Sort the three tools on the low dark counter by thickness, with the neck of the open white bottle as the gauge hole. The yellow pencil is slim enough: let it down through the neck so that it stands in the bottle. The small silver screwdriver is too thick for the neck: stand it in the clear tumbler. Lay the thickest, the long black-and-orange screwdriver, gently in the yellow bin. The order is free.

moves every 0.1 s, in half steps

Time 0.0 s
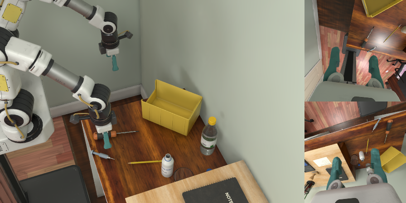C550 R459781451500600500467500594072e392688462 L460791551500600500533500406072e393697550

R497498501500500500478 L497498501
R493506510499486502500 L496498514500496500500
R488520527498464505500 L497498531500492500500
R483534543495442506500 L494500552500486500500
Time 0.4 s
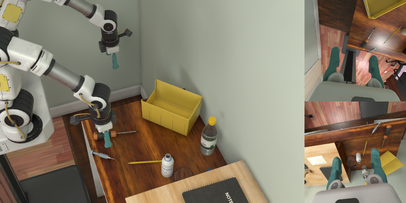C550 R458783454497600499452500588066e393688463 L460791555500600500536500407072e392697551

R480540553494430508500 L492500567500482500500
R479544556491424509500 L488498576500478500500
R477548560491422509500 L483498580500476500500
R475552565490422507500 L479498580500476500500
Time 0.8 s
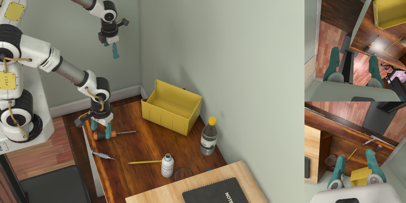C550 R454793466494599490414500551050e398689465 L457791570500600500550500414072e392697554

R473556569489424504500 L476498581500476500500
R474558572490424502500 L475498579501476498500
R475560574490424502500 L472498575501478498500
R475564579489424500500 L473500565500480500500
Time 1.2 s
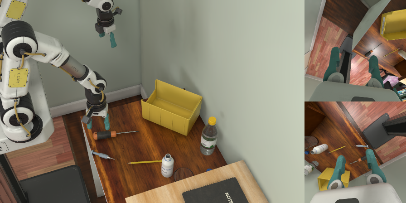C550 R449806481500598480400500500050e405691471 L452791586500600500564499423072e391697559

R473566578488424497500 L475498555502484501500
R476564577491424496500 L484498535502490501500
R477562575491422496500 L491498516
R478560573490422493500 L497498503500498500500
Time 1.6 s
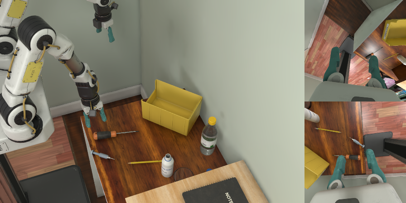C550 R445819497514596476415499448050e414697484 L450791592500600500568500427072e390697561

R479560572491422491500
R481554566493424490500
R483550561496424489500
R488542551496428489500
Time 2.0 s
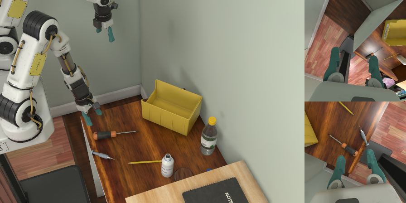C550 R441830510531594483453499411050e412705502 L450791592500600500569500427072e390697561

R490534542496436489500
R492526532499440488500
R496520524500440489500
R498516519502442490500
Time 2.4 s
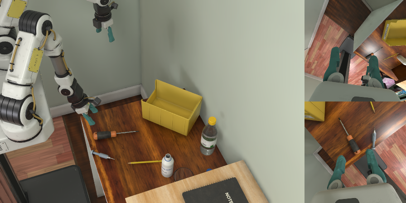C550 R439836516542591497495499400050e405711512 L450791592500600500569500427072e390697561

R501510513502448490500
R500506509503462493500
R498502504502480496500
hold
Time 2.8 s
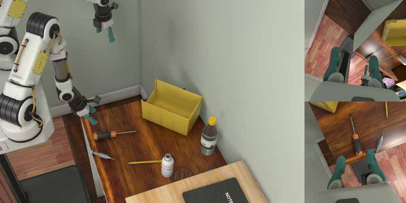C550 R439838518545589507517500401050e411713512 L450791592500600500569500427072e390698561

L496498498
hold
hold
hold
R500496496 L498498495
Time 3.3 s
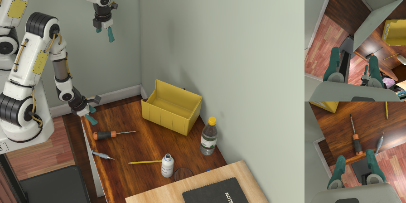C550 R439838518545589508517500401050e411713512 L450791592500600500569500427072e390697561

L498496495
hold
hold
hold
R499500497 L498500499
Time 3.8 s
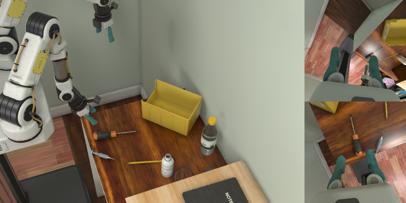C550 R440837518545589508517500401050e411713511 L450790592500600500569500427072e390697560

R499510497e503510497 L498510499e502512501
R498526499e503526497 L499524497e502528501
R498542499e503542499 L499540497e502542501
R498552499e505554504 L499552497e504548502
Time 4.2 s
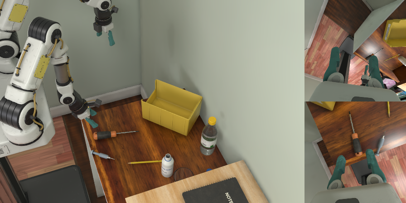C550 R440844518545589507517500401050e412718511 L450797592500600500569500427072e390702561

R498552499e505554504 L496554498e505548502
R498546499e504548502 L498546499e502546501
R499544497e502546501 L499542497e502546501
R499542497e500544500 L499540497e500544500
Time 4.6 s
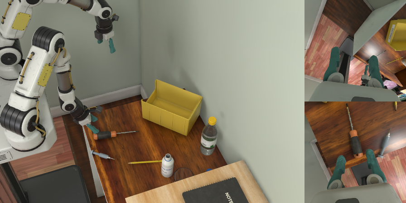C550 R440854518545589507517500401050e412728512 L450807592500600500569500427072e391712561

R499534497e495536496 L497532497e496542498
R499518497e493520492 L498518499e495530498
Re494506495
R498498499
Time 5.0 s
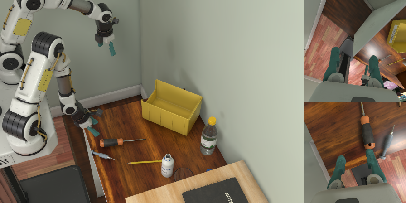C550 R440857518545589508517500401050e411733511 L450811592500600500569500427072e390718560

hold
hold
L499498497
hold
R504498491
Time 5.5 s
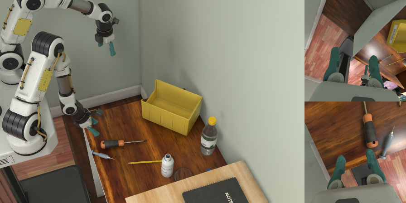C550 R440857518545589508517500401050e411733511 L450811592500600500569500427072e390717560

R519494473500502500500
R534492454
R546496442502502501500
R544510446502502501500
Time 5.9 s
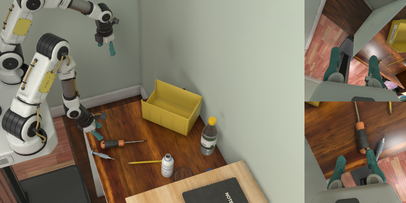C550 R446857510545589507516500401050e418732506 L450811592500600500569500427072e390717560

R534530463
R523546484
R514552498
R511552500
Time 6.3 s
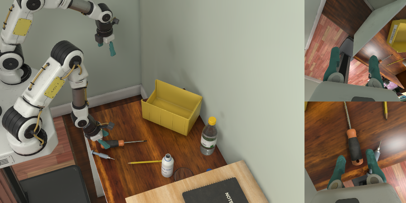C550 R451865506544589507515500401050e428740506 L450811592500600500569500427072e390717560

R508544501e517548521
R506534501e510536516
Re506518507
hold
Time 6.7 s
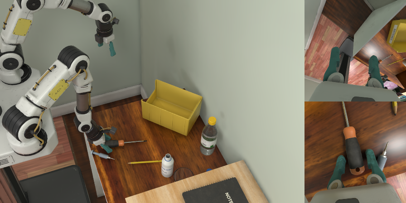C550 R453872506544589507515500401050e431748509 L450811592500600500569500427072e390717560

hold
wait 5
R498500499500500500460
R498500499500500500460
R498498499500500500460
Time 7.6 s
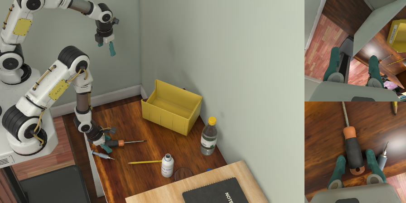C550 R453872506544589507515500401050e431748509 L450811592500600500569500427072e390717560

hold
R500498500500500500462
hold
R500488500
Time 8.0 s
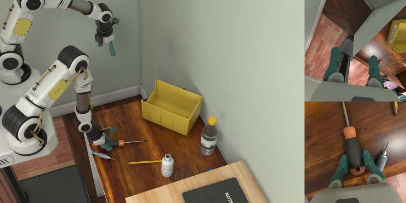C550 R453872506544589507515500401031e431747509 L450811592500600500569500427072e390717560

R498462499
R502432501501502498500
R511406509498504499500e454412461
R524394520498506499500
